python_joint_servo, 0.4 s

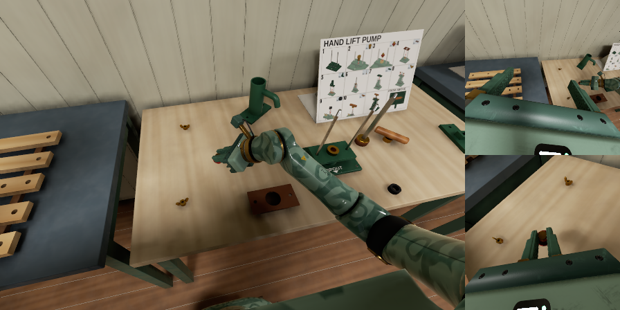R joints 29 22 -35 103 -156 66 -33, 532 -55 91, 49 60 -63, 78 -63 1, 17. L joints 20 68 57 138 -125 120 -23, 348 381 509, 86 -23 -45, -30 -95 -9, 110. Torso joints 315. Base. Head -12 52. Camera 149 -15 584, 60 -13 -79, -21 -98 0
right.servo_j([0.502, 0.388, -0.605, 1.790, -2.718, 1.151, -0.573])
right.gripper.move(0.017)
left.servo_j([0.356, 1.178, 0.997, 2.406, -2.185, 2.094, -0.396])
left.gripper.move(0.110)
torso.move(0.315)
base.move(0.000, 0.000, 0.000)
head.move(-0.211, 0.908)

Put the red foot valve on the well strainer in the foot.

right.servo_j([0.226, 0.583, -0.401, 2.087, -2.757, 1.151, -0.438])
right.gripper.move(0.000)
left.servo_j([0.357, 1.181, 0.997, 2.405, -2.185, 2.094, -0.394])
